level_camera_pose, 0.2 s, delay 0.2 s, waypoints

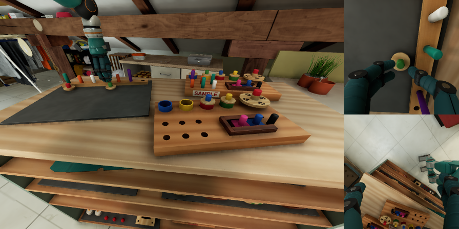R 386 -98 -123, 0 100 0, -85 0 -53, 126, tips 0 -75 146, 12 74 147, -12 74 147. L -288 173 529, 0 100 0, -11 0 99, 22, tips 0 20 145, 12 -19 147, -12 -19 146. Base. Head 46 36. Camera 238, 0 59 81, 100 0 0
R597476219500600500415500447126t500500500i500500500m500500500 L428543382500600500489500599022t500500500i500500500m500500500 B500500500 E500500

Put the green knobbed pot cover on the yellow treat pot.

R596476219499600501415500447126 L428548382500600500489500599012t500496500i500504500m500505500 B501500500
